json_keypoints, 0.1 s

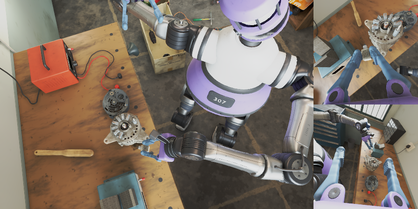R 191 -330 453, 71 58 -39, 65 -75 7, 100. L 509 -185 194, 23 -72 -66, -95 -30 0, 20. Camera 603 -54 977, -31 -20 -93, -43 90 -5
{"right": {"points": [105.5, -400.1, 500.4, 151.6, -285.0, 449.3, 230.2, -375.3, 457.6]}, "left": {"points": [481.4, -99.2, 273.4, 489.4, -191.4, 194.5, 527.7, -179.2, 194.4]}}

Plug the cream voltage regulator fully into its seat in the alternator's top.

{"right": {"points": [105.6, -400.1, 500.4, 151.7, -285.0, 449.3, 230.3, -375.3, 457.5]}, "left": {"points": [490.2, -109.7, 284.2, 493.8, -200.9, 205.7, 514.0, -197.8, 205.7]}}
